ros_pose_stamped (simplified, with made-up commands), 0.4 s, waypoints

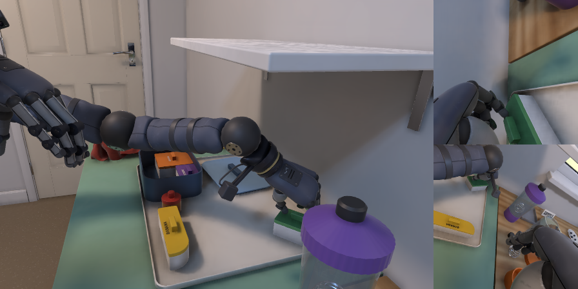R 373 7 255, 0 0 -100, 100 0 0, 96, tips 15 -12 123, 21 106 124, 4 106 125, -13 107 122, -28 104 102. L 787 176 60, 25 44 -87, -87 49 0, 29, tips 15 -16 125, 15 -76 126, 6 -43 74, -10 -40 66, -22 -39 60. Camera 634 -342 412, -4 93 -36, 100 6 3
right_pose: {position: {x: 0.3729, y: 0.0072, z: 0.2551}, orientation: {x: -0.707, y: -0.707, z: 0.000, w: 0.001}}
right_gripper: {position: 0.0960}
right_thumb: {thumb_x: 0.0149, thumb_y: -0.0120, thumb_z: 0.1231}
right_index: {index_x: 0.0211, index_y: 0.1056, index_z: 0.1242}
right_middle: {middle_x: 0.0039, middle_y: 0.1063, middle_z: 0.1253}
right_ring: {ring_x: -0.0126, ring_y: 0.1067, ring_z: 0.1216}
right_little: {little_x: -0.0282, little_y: 0.1043, little_z: 0.1022}
left_pose: {position: {x: 0.7874, y: 0.1762, z: 0.0600}, orientation: {x: -0.488, y: 0.834, z: 0.130, w: 0.224}}
left_gripper: {position: 0.0289}
left_thumb: {thumb_x: 0.0146, thumb_y: -0.0160, thumb_z: 0.1248}
left_index: {index_x: 0.0149, index_y: -0.0763, index_z: 0.1259}
left_middle: {middle_x: 0.0065, middle_y: -0.0434, middle_z: 0.0740}
left_ring: {ring_x: -0.0097, ring_y: -0.0403, ring_z: 0.0658}
left_little: {little_x: -0.0216, little_y: -0.0391, little_z: 0.0598}

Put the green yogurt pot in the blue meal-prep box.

right_pose: {position: {x: 0.3723, y: 0.0073, z: 0.2552}, orientation: {x: -0.707, y: -0.707, z: 0.000, w: 0.001}}
left_pose: {position: {x: 0.7871, y: 0.1757, z: 0.0590}, orientation: {x: -0.488, y: 0.834, z: 0.130, w: 0.224}}
left_gripper: {position: 0.0182}
left_thumb: {thumb_x: 0.0145, thumb_y: -0.0236, thumb_z: 0.1238}
left_index: {index_x: 0.0148, index_y: -0.0694, index_z: 0.1250}
left_middle: {middle_x: 0.0065, middle_y: -0.0436, middle_z: 0.0733}
left_ring: {ring_x: -0.0097, ring_y: -0.0402, ring_z: 0.0658}
left_little: {little_x: -0.0212, little_y: -0.0392, little_z: 0.0592}
